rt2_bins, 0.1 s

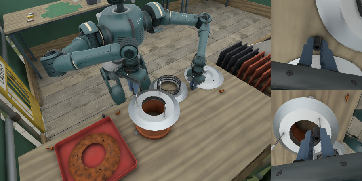R 444 -189 320, 0 0 -100, -94 -35 0, 15. L 420 278 30, 1 0 -100, -100 -1 -1, 15. Base. Camera 871 -412 829, -60 33 -73, 54 84 -7

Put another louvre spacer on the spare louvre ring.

0 143 139 132 128 128 128 255 128 128 128 128 128 128 255 128 128 128
